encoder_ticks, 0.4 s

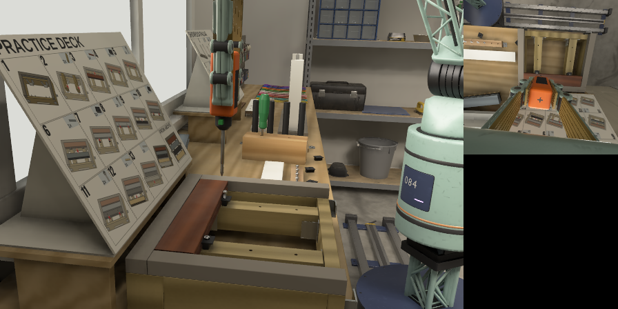R joints -19 39 71 0 70 53, 887 291 284, 1 1 -100, 56 83 1, 41. Torso joints 17. Base. Camera 1155 1000 388, -35 -89 -28, -93 36 3
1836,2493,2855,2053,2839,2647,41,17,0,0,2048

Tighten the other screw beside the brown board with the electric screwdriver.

1843,2492,2875,2047,2835,2647,32,17,0,0,2048
